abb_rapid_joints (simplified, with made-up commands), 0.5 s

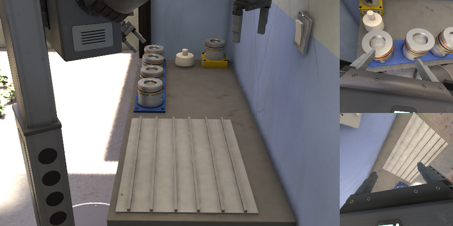R joints 149 52 -136 120 -78 30 -138, 417 -403 409, 0 0 -100, -97 -26 0, 110. L joints 53 82 -90 107 -14 4 -122, 474 435 124, 55 -47 -70, -71 -70 -9, 110. Torso joints 830. Base. Camera -282 -1169 700, 44 76 -47, 87 -50 2
T_ROB_R: MoveAbsJ [148.6,52.1,-135.7,120.3,-78.1,30.0,-137.7], v10, fine, tool0;
T_ROB_R: g_MoveTo 110.0;
T_ROB_L: MoveAbsJ [53.0,82.0,-89.6,106.5,-13.5,4.0,-121.7], v10, fine, tool0;
T_ROB_L: g_MoveTo 110.0;
Set_torso [829.7];
Set_base [0.0,0.0,0.0];

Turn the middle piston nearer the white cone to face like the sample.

T_ROB_R: MoveAbsJ [148.5,52.2,-135.7,120.2,-78.1,30.0,-137.9], v10, fine, tool0;
T_ROB_L: MoveAbsJ [69.5,70.7,-90.3,108.2,-47.9,-5.0,-117.2], v150, fine, tool0;
